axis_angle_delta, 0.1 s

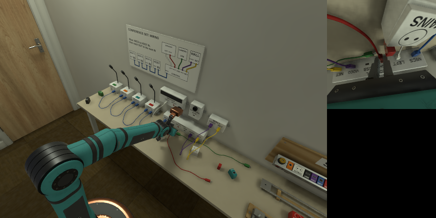R 769 115 38, 72 14 -68, -19 98 0, 11. Base. Camera 180 -367 880, 53 54 -65, 74 -67 5

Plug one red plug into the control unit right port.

position: 0.2 0.0 -0.1; rotation: -0.12 0.70 0.71 0.2; gripper: 0.0
base: 0.0 0.0 0.0
